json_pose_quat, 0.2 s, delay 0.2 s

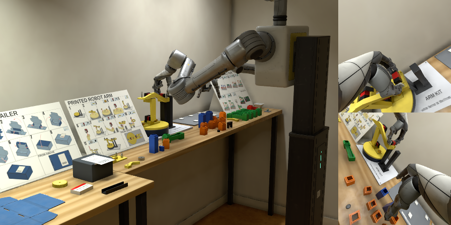R 527 -157 192, 0 0 -100, 88 47 0, 73, tips 9 -10 133, 16 112 134, 6 47 80, -11 44 71. L 694 62 219, 0 -1 -100, -100 0 0, 44, tips 14 -20 134, 25 -81 135, 7 -81 135, -11 -47 60. Base. Camera -759 2057 604, 57 -80 -20, -82 -58 0
{"right": {"position": [0.527, -0.157, 0.192], "rotation": [0.003, -0.516, -0.857, -0.001], "gripper": 0.073, "thumb": [0.009, -0.010, 0.133], "index": [0.016, 0.112, 0.134], "middle": [0.006, 0.047, 0.080], "ring": [-0.011, 0.044, 0.071]}, "left": {"position": [0.694, 0.062, 0.219], "rotation": [0.006, 0.706, -0.708, 0.003], "gripper": 0.044, "thumb": [0.014, -0.020, 0.134], "index": [0.025, -0.081, 0.135], "middle": [0.007, -0.081, 0.135], "ring": [-0.011, -0.047, 0.060]}, "base": [0.000, 0.000, 0.000]}

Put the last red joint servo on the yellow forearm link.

{"right": {"position": [0.528, -0.157, 0.191], "middle": [0.006, 0.046, 0.080]}, "left": {"position": [0.694, 0.062, 0.217], "rotation": [0.006, 0.706, -0.708, 0.002], "gripper": 0.032, "thumb": [0.014, -0.019, 0.134], "index": [0.025, -0.082, 0.135], "middle": [0.007, -0.081, 0.136]}}
